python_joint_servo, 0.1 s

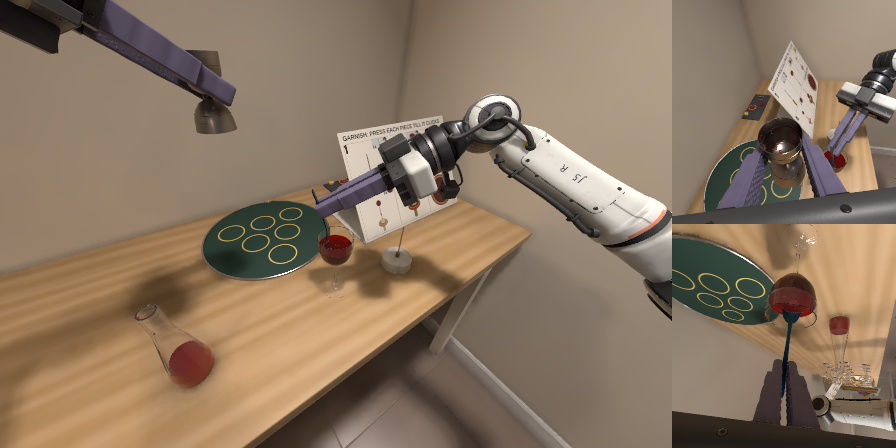R joints 79 33 -59 92 -63 66 143, 481 38 215, -4 86 -50, -100 -4 0, 7. L joints 91 46 -29 108 -93 99 22, 484 178 386, 65 -49 -58, -61 -80 0, 44. Torso joints 235. Base. Head 3 36. Camera 157 4 419, 80 4 -59, 4 -100 0
right.servo_j([1.387, 0.577, -1.029, 1.608, -1.106, 1.156, 2.490])
right.gripper.move(0.007)
left.servo_j([1.589, 0.795, -0.501, 1.886, -1.618, 1.733, 0.390])
left.gripper.move(0.044)
torso.move(0.235)
base.move(0.000, 0.000, 0.000)
head.move(0.045, 0.637)

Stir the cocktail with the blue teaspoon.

right.servo_j([1.375, 0.613, -1.018, 1.642, -1.094, 1.159, 2.490])
right.gripper.move(0.000)
left.gripper.move(0.034)
